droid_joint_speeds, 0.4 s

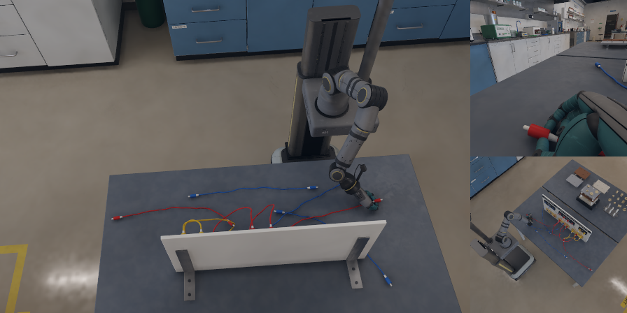R joints -19 52 -30 110 116 65 -84, 512 107 1, -9 73 -68, 99 12 0, 4, tips 15 25 91, 16 46 92, 6 37 59. Torso joints 573. Base. Camera 1256 -449 1574, -54 0 -84, 6 100 -3

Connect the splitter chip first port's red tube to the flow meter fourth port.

[-0.14, -0.48, -0.17, 0.15, -0.33, -0.11, 0.32, 1.00, 0.000, 0.000, 0.000, 0.000, 0.000, 0.000, 0.000, 0.001, -0.007, -0.001, 0.000, 0.000, 0.000]
